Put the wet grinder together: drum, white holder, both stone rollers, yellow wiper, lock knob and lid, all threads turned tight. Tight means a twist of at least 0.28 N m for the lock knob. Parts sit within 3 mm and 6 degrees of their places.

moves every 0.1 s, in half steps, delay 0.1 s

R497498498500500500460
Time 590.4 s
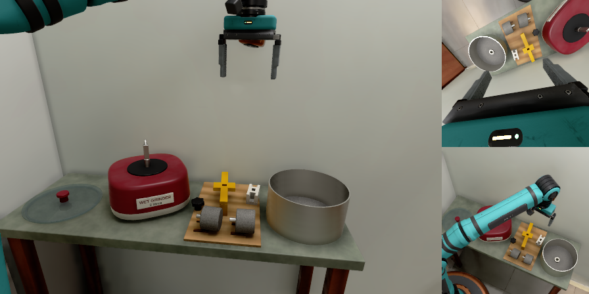C521 R517517414500600500404500528110

R508512498500500500460
R528532495501502498460
R552558493504504497460
R571580492506506497500
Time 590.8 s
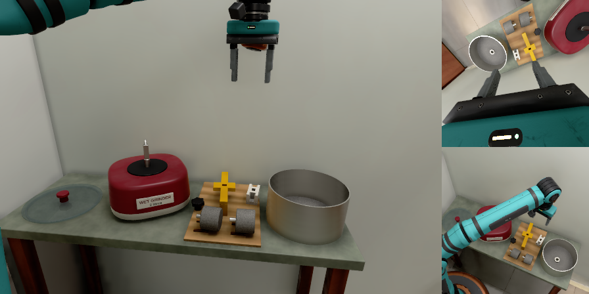C521 R520521414500600500404500529057

R581594490509508496500
R586598489509510496500
R586598489509512496500
R586600489509510496500
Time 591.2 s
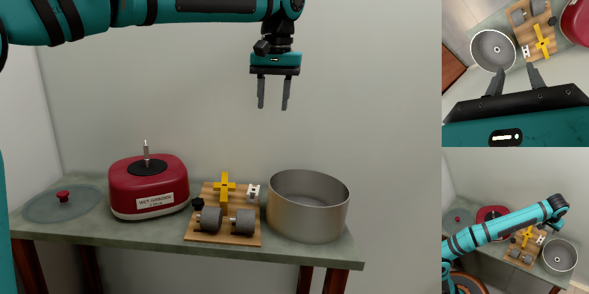C521 R535538412502600505406500534046

R584604490510510494500
R581604490510510494500
R574606491508510493500
R568612492509510496500
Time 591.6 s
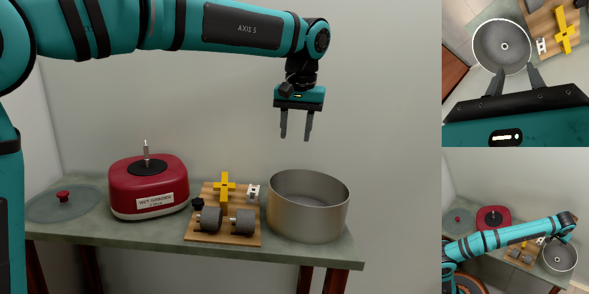C521 R550557411505599511408500540046

R554612494509510496500
R540606495506508497500
R523588497
R510566499502502497500
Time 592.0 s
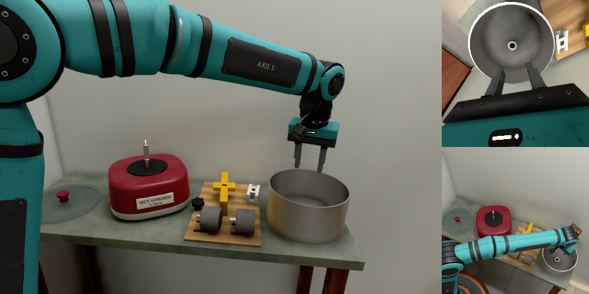C521 R560577410507599515411500545046

R501540498
R498518499
hold
hold
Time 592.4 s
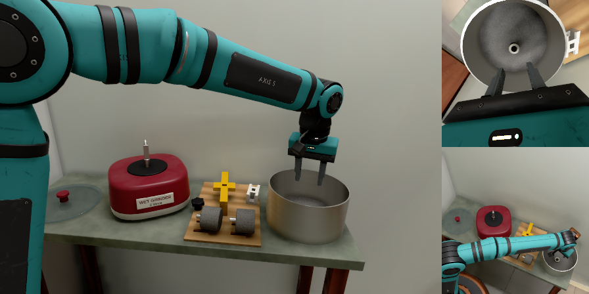C521 R561584410508598515411500545046

hold
hold
hold
R497496498
R495494497
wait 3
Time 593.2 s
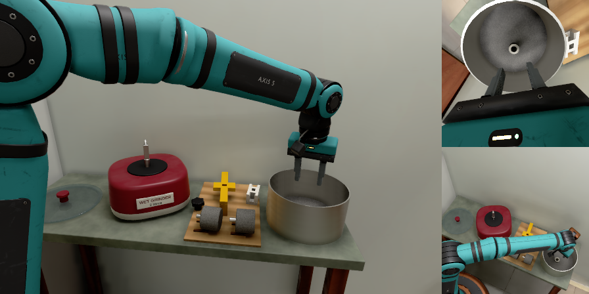C521 R560584410508598515411501545046

R499522497
R499548497
R498572499501500503500
R498580499
R497582498
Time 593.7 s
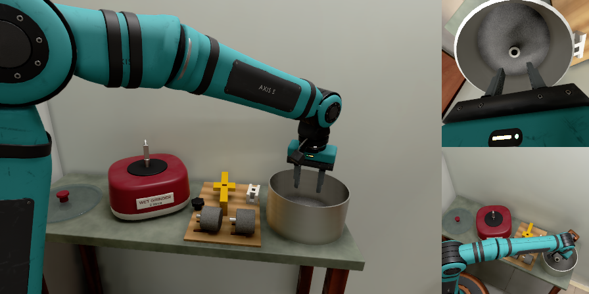C521 R560591410508598515411500545046

R497578498
R497564498
R498550499
R498528499
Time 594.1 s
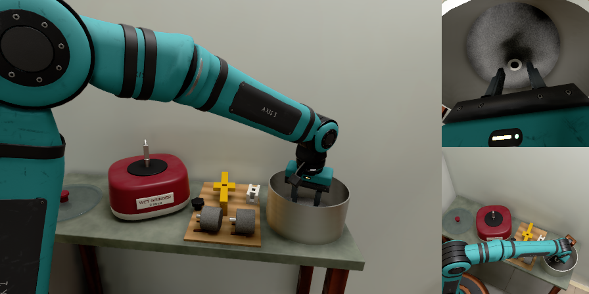C521 R560606410507599516411499545046

R498514499
hold
R498500499
R498498499500500500460
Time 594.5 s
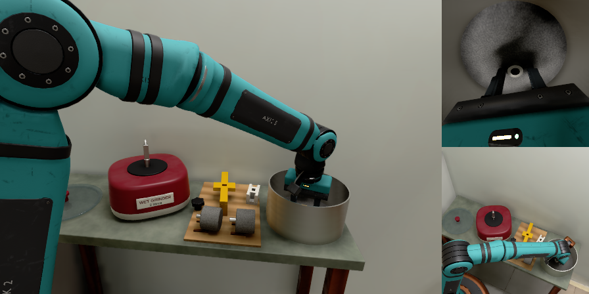C521 R560610410507599516411499545046

R498498499500500500460
R498496499500500500460
R497496498500500500490
R497496498500500500490
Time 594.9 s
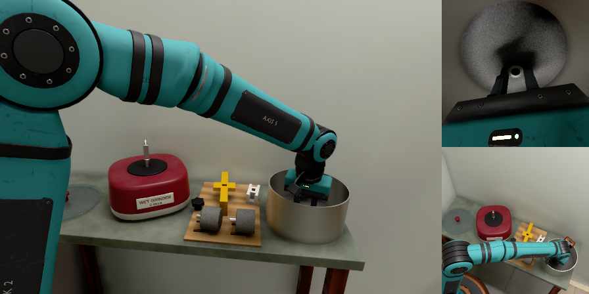C521 R560610410507599516411499545031

R497492498500500500490
R497486498
R497476498
R497466498
R497458498
R498454499501500498500
R499448497
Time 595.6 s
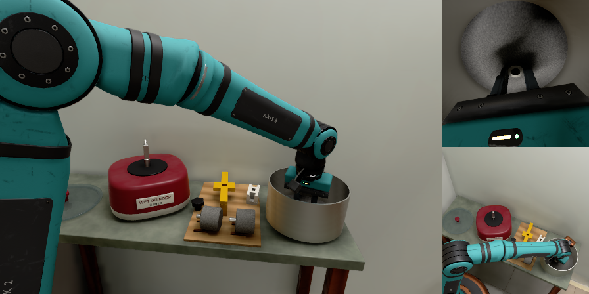C521 R560608410506599515411499545031

hold
hold
hold
R498484499
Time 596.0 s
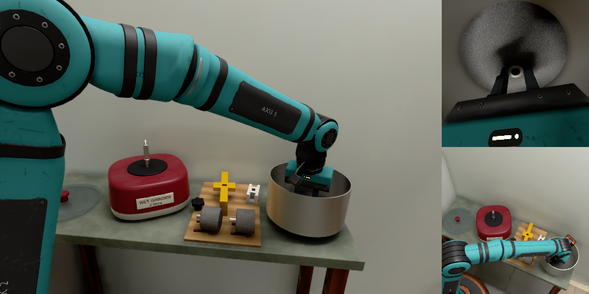C521 R560604409507599515411499545031

R497480498
R496464500
R491446500
R473432503
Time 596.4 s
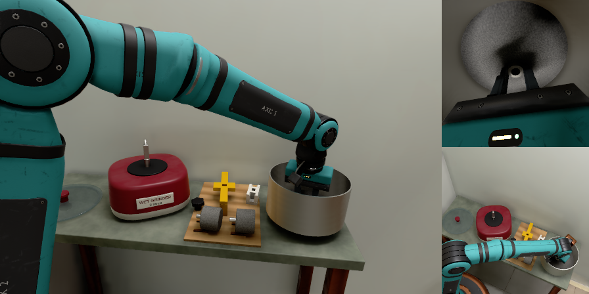C521 R560603410507599515411499545031

R449430508
R423430514
R404432520
R392430522
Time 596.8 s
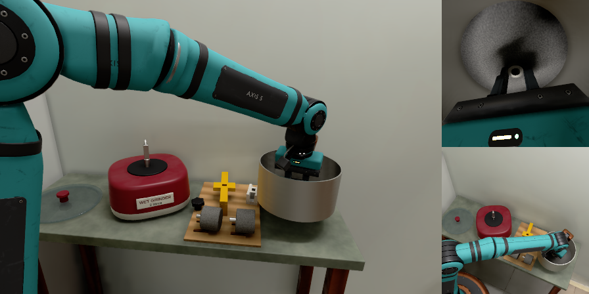C521 R551593412507599515411500545031

R385430525
R383430524
R383430524
R383428524
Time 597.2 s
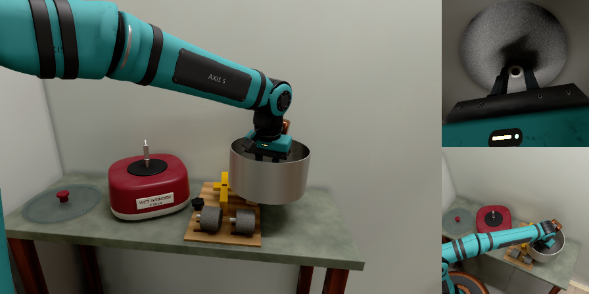C521 R531584416507599515411500546031

R383428524
R383430524
R383430524
R383430524
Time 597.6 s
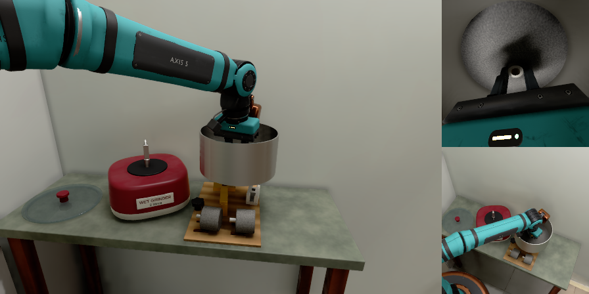C521 R511574421507599515411500546031

R383428524
R383428524
R383430524
R383430524
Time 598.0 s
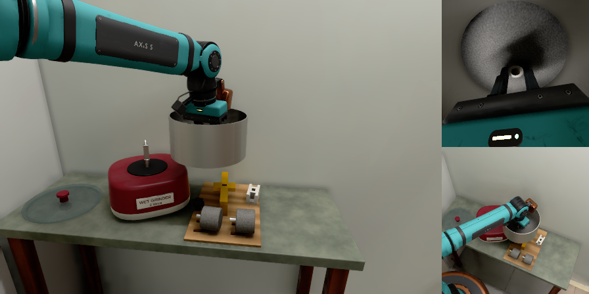C521 R490564425507599515411500546031

R383430524
R384430527503498499500
R384432527
R390440525
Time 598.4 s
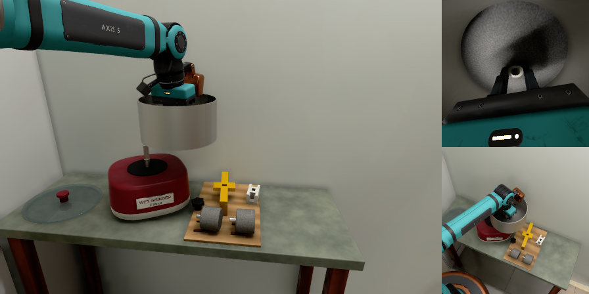C521 R470555430508599515411500545031

R396450522
R407468519
R421484515
R443506512
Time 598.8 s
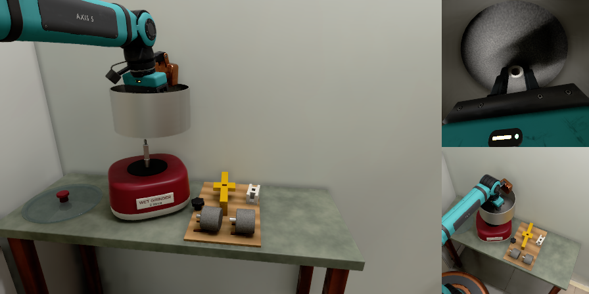C521 R452549434508599515411500545031

R464520507
R482524504
R491520500
hold
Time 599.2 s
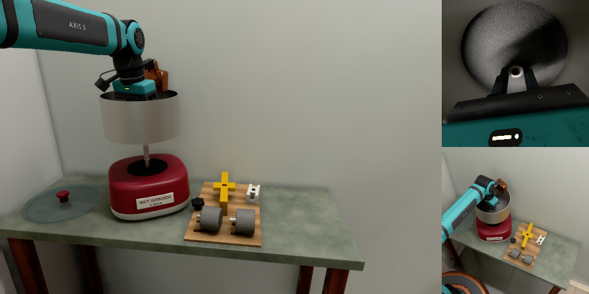C521 R445555435507599516411500545031

R499494497
hold
hold
hold
hold
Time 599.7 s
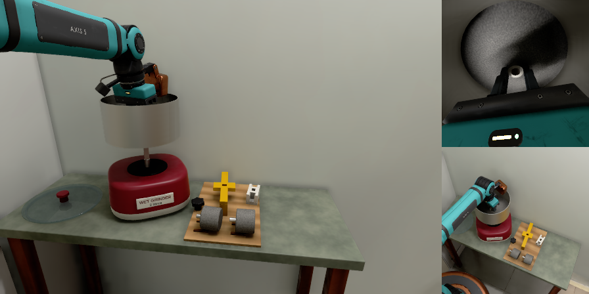C521 R445557435507599515411500545031

R500484496
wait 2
R499496497501500498500
R499508497
R499520497
R499520497
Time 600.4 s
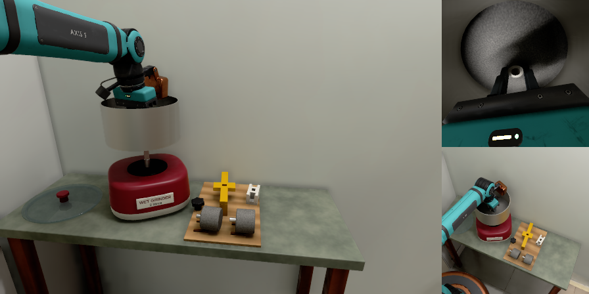C521 R445560436508598516411500545031

R500520496
R499518497
R500520496
R499520497
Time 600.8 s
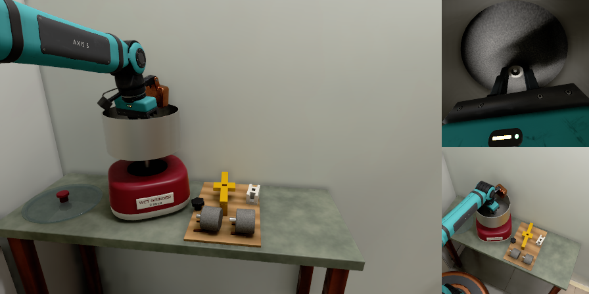C521 R445566436508598516411500545031

R499520497
R499520497
R499520497
R500520496
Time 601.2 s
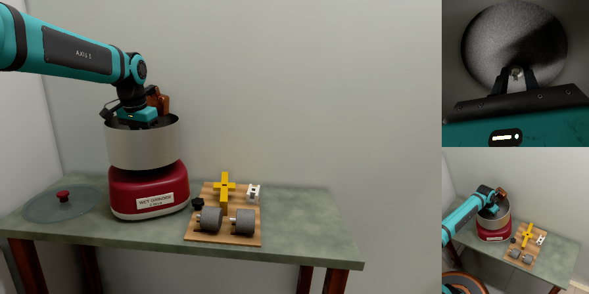C521 R445573436508598515411500545031

R498520495
R498518495
R497514496
R497510496
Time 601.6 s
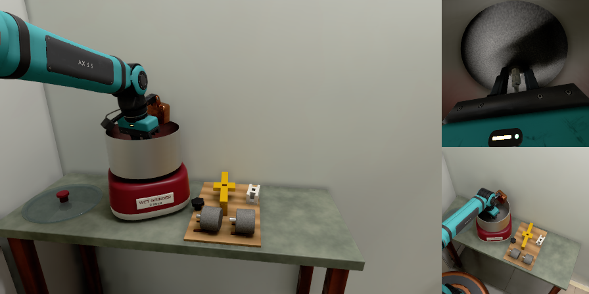C521 R445580435508598516411500545031

R499500497
hold
R499490497
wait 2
R499502497500500500515
hold
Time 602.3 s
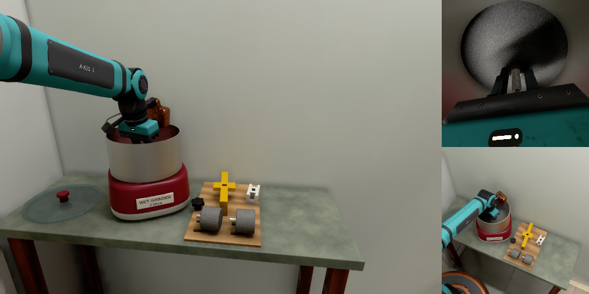C521 R445582435508598516411500545031

R499500497
hold
R500496500
R498492499
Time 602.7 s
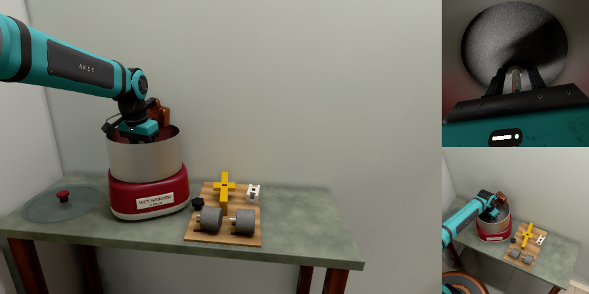C521 R445582435508598516411500545046

R499468497
R499438497
R501402498
R505380498
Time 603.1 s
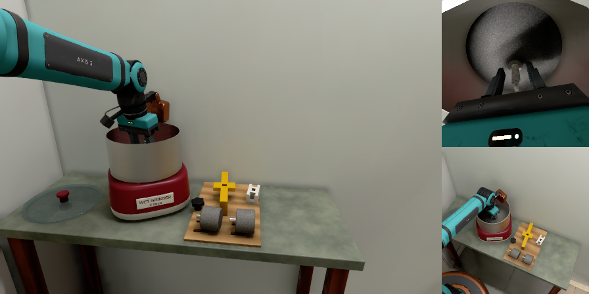C521 R445575435508598516411500545046

R522372498503498499500
R545380498503494499500
R580410497505492498500
R609446497505492498500
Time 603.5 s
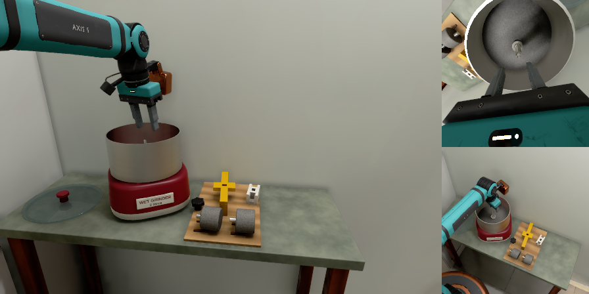C521 R450553435508598517410500543046

R626486495505492498500
R632512494506492497500
R632532494506492497500
R629544494506492497500
